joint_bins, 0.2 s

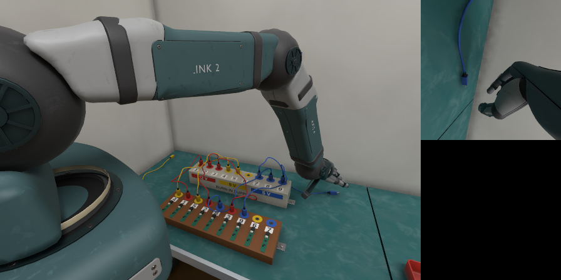R joints 7 82 68 -34 -68, 796 -121 69, 54 -63 -56, 76 65 0, 14, tips 15 26 124, 15 67 125, 7 43 74. Torso joints 798. Base. Camera 62 -236 508, 64 66 -39, 70 -71 -6

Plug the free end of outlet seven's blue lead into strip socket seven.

125 140 118 127 128 36 128 128 128 128 128 128 128 128 128 128 128 128 128
